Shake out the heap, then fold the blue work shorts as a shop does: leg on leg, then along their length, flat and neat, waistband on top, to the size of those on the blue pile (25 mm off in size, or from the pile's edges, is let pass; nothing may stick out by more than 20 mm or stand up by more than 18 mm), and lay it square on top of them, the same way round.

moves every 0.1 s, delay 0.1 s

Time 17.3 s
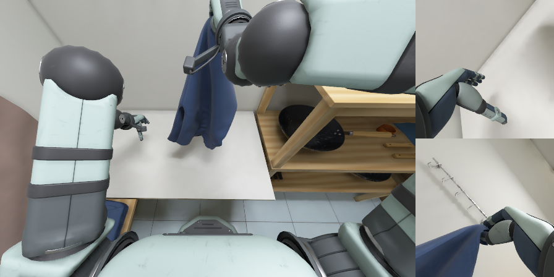C555 R503524351488547587493412547000t512531605i518544606m503544607r490539603e568509267 L425628354500600500499500400081t513510603i518411604m503411605r489410602e456531295 E500554

R498477499506500501500
R499486498504500501500
R500494498
hold
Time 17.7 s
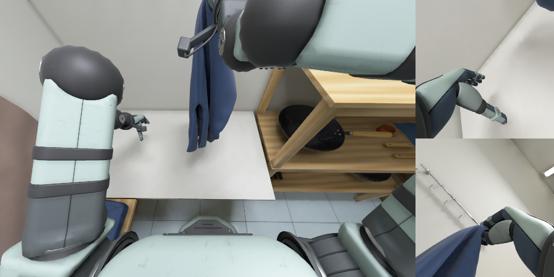C555 R502516351488540591494409540000t512531605i518544606m503544607r490539603e567508266 L425628354500600500499500400081t513510603i518411604m503411605r489410602e456531295 E500554

hold
hold
hold
R500500497
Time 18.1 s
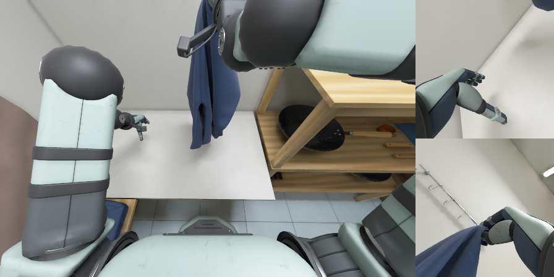C555 R502516351488540591494409540000t512531605i518544606m503544607r490539603e567508266 L425628354500600500499500400081t513510603i518411604m503411605r489410602e456531295 E500554

hold
hold
hold
hold
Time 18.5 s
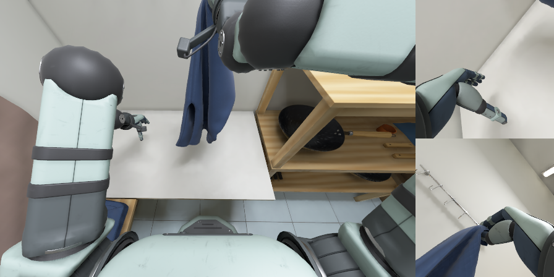C555 R502516351488540591494408540000t512531605i518544606m503544607r490539603e567508266 L425628354500600500499500400081t513510603i518411604m503411605r489410602e456531295 E500554

E500499
E500486
E500461
E500436
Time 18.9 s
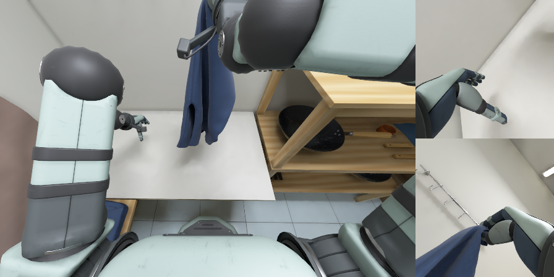C553 R502517351488540591494409540000t512531605i518544606m503544607r490539603e567509266 L425628353500600500499500400081t513510603i518411604m503411605r489410602e456531295 E500553

E500426
E500439
hold
hold
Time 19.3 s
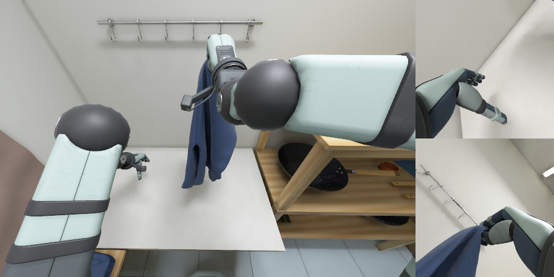C538 R502522348488540591494409540000t512531605i518544606m503544607r490539603e567514263 L425634350500600500499500400081t513510603i518411604m503411605r489410602e456537292 E500537

hold
hold
hold
hold
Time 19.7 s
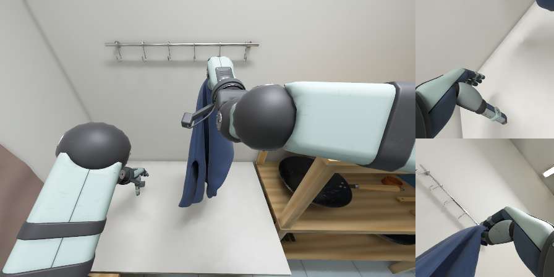C536 R502523348488540591494409540000t512531605i518544606m503544607r490539603e567515263 L425635350500600500499500400081t513510603i518411604m503411605r489410602e456537292 E500535

hold
hold
hold
hold
